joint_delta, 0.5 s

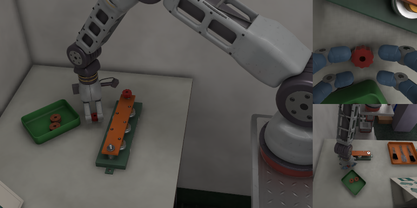R joints 21 60 86 1 34 -133, 814 -224 23, -1 2 -100, -35 94 2, 30, tips 18 -23 131, 18 23 131, -18 22 130, -18 -23 130. Torso joints 506. Base. Camera 441 735 972, 13 -73 -67, -99 -16 -2

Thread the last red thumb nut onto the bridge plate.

R501511498492487505500t500500500i500501500m500500500r500500500 B500500500
